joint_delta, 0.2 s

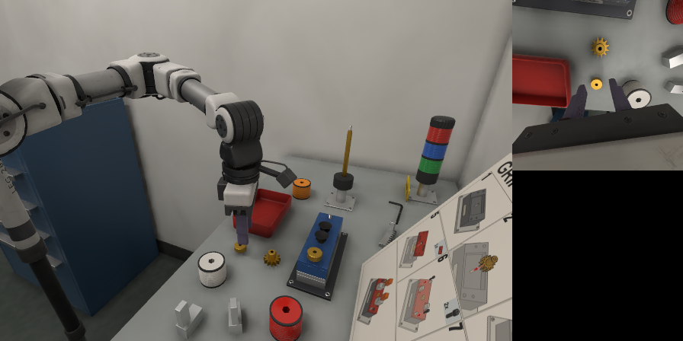R joints -59 95 96 124 90 82 -49, 639 -19 61, 0 0 -100, -28 -96 0, 40. Torso joints 628. Base. Camera 594 -459 409, 14 89 -44, 99 -17 -2

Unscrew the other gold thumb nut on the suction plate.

R524502482475483515758500 B500500500
